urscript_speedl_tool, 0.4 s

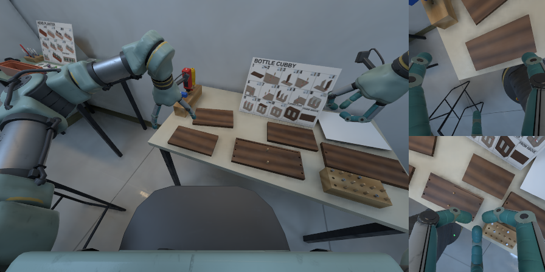R 415 268 338, -6 95 30, 93 16 -34, 20, tips 0 -18 132, 16 9 133, -15 9 133. L -128 347 425, -4 97 26, 98 9 -19, 142, tips 0 87 144, 75 -43 144, -75 -43 144. Base. Head 0 49. Camera 547, 0 75 66, 100 0 0

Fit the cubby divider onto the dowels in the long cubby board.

speedl(in_tool([0.000, 0.000, 0.000, 0.00, 0.00, 0.00]), a=5) # right
rq_move(219) # right
set_thumb([0.000, 0.000, 0.000]) # right
set_index([0.000, 0.000, 0.000]) # right
set_middle([0.000, 0.000, 0.000]) # right
speedl(in_tool([0.012, 0.116, 0.085, -0.07, -0.17, 0.08]), a=5) # left
rq_move(0) # left
set_thumb([0.000, 0.000, 0.000]) # left
set_index([0.000, 0.000, 0.000]) # left
set_middle([0.000, 0.000, 0.000]) # left
set_base([0.000, 0.000, 0.000])
set_head([0.00, 0.00])
